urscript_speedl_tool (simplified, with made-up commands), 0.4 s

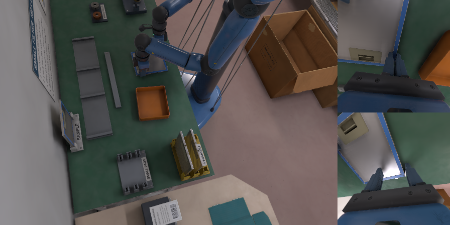R 61 1062 859, 2 99 -17, -7 17 98, 62. L -15 1064 707, 1 100 -6, 26 -6 -96, 9. Base. Camera 1082, 11 90 41, 99 -12 0

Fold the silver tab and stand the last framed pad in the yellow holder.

right: speedl(in_tool([-0.018, -0.026, 0.003, -0.01, -0.07, -0.44]), a=5)
right: rq_move(92)
left: speedl(in_tool([0.004, -0.008, -0.001, 0.00, 0.00, 0.00]), a=5)
left: rq_move(255)
set_base([0.000, 0.000, 0.000])
